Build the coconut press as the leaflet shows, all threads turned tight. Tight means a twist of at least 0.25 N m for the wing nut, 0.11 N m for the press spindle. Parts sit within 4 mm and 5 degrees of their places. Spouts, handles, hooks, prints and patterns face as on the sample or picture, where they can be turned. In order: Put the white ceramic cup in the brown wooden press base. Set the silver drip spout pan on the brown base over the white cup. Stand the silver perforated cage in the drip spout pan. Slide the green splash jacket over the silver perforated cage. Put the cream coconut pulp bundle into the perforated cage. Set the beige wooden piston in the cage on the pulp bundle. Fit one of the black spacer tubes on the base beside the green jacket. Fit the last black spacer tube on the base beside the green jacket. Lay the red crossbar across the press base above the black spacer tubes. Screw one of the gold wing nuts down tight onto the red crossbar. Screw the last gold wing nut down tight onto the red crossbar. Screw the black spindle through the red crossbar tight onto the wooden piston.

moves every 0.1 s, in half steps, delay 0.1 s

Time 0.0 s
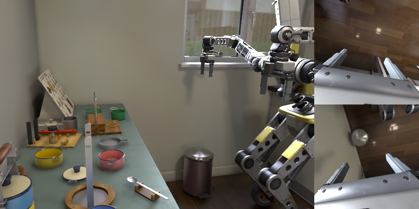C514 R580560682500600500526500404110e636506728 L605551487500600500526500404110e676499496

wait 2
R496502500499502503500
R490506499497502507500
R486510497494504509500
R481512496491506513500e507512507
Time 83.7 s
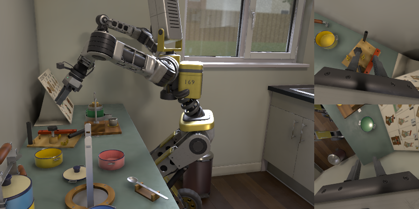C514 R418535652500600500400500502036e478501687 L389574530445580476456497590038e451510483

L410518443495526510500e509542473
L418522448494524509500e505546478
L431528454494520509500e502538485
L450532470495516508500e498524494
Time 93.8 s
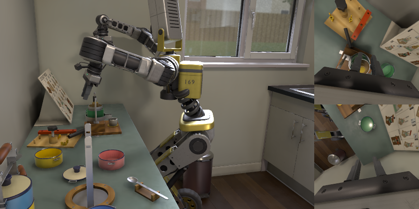C514 R418535652500600500400500502036e478501687 L411576564466594500453483587026e441514495

L487534454513484480500
L489536453512484478500
L490536454511484476500e517526468
L489536457511484476500e516520473
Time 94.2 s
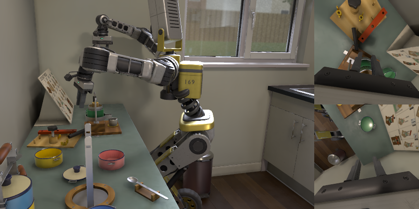C514 R418535652500600500400500502036e478501687 L409584554482598507440483578026e445522484

L489538457509484477500
L489542457509482477500
L492544460509482477500
L494546464508484476500
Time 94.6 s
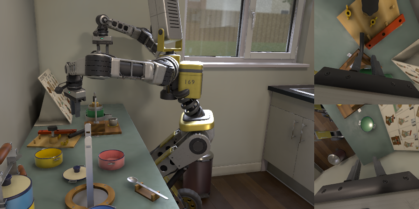C514 R418535652500600500400500502036e478501687 L406592545496599512429488570026e448527479

L495550470508484476500
L497548481506486480500
L501540490503490486500
L501528497
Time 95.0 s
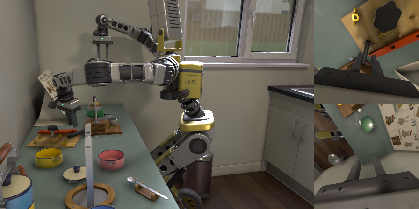C514 R418535652500600500400500502036e478501687 L405603539513597519420499560026e448533478

L500516500501498497500
L500506500
hold
hold
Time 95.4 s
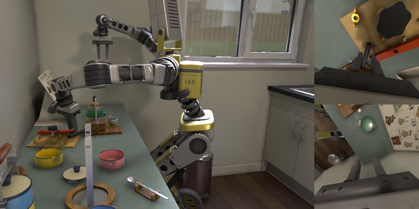C514 R418535652500600500400500502036e478501687 L405606539515597520419500558026e447535479

L499510498
L500520496
L501526497500502500500
L502528499
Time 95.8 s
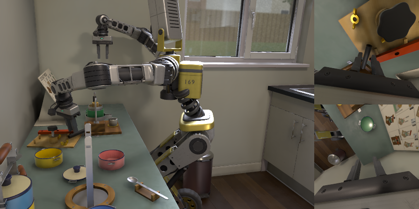C514 R418535652500600500400500502036e478501687 L405608538514597520419500559026e447536479

L501524502
L502518503
L502512503
hold
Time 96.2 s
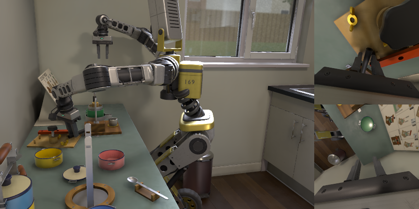C514 R418535652500600500400500502036e478501687 L406614539515597520419500559026e447538479

hold
L500500500
hold
hold
L500500500500500500483
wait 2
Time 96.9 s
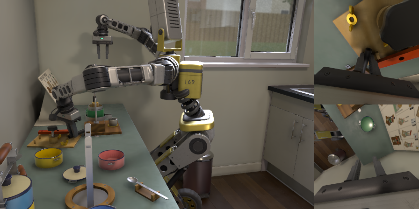C514 R418535652500600500400500502036e478501687 L406614539514597520419500559016e446538480

hold
L499492498
L497480495
L496470493502504506500
L495466492505514516500
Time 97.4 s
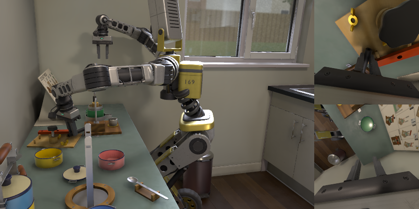C514 R418535652500600500400500502036e478501687 L405611538514597520420499559016e447537479

L495466489508522524500
L497468488509524525500
L497468488510524527500
L497466488510526527500
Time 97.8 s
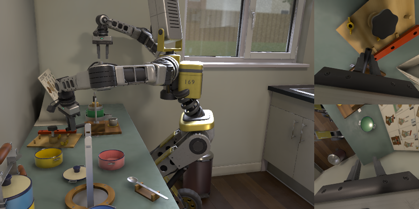C514 R418535652500600500400500502036e478501687 L405604536501597524431483571016e453535473

L499466487508526528500
L499468487508524528500
L499468487509524525500
L500468486509526525500
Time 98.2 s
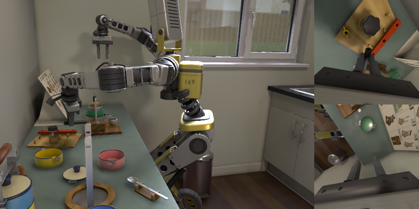C514 R418535652500600500400500502036e478501687 L404597533486594532452465580016e462535466

L500466486510526527500
L501466487508524528500
L504466491508524528500
L503464493510526527500
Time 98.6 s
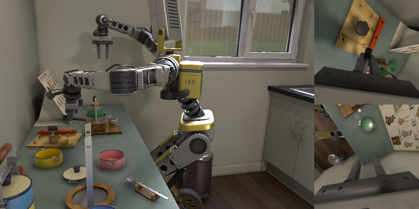C514 R418535652500600500400500502036e478501687 L404589530474587542476452585016e472536460

L504464495509526525500
L506464498509524525500
L509464504510524527500
L510462505508526528500
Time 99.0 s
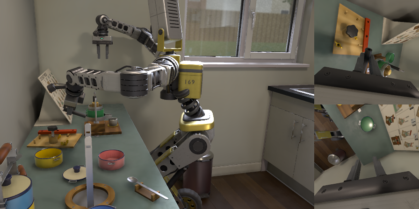C514 R418535652500600500400500502036e478501687 L405581529467578553503444583016e480537457

L510462508508526528500
L512464511510526527500
L514466515510526527500
L513466518508524528500
